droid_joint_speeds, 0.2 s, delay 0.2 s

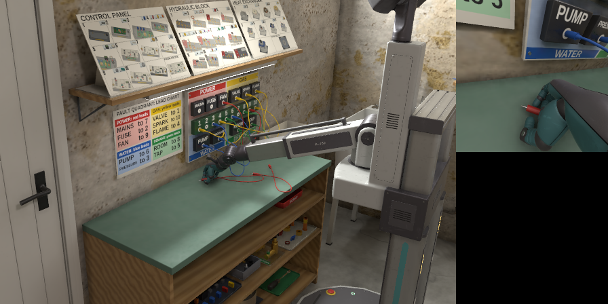R joints -6 71 166 -26 -32 79, 804 67 -2, 31 34 -89, 70 -71 -3, 8, tips 17 29 104, 18 67 105, 6 36 86, -9 31 79, -18 32 70. Torso joints 688. Base. Camera -420 1893 1027, 48 -80 -37, -85 -52 2

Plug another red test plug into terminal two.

[0.01, 0.00, -0.001, 0.01, 0.00, -0.02, 0.92, 0.000, 0.000, 0.000, 0.001, -0.005, 0.001, 0.000, 0.000, 0.000, 0.000, 0.000, 0.000, 0.000, 0.000, 0.000, 0.000, 0.000, 0.000, 0.00]
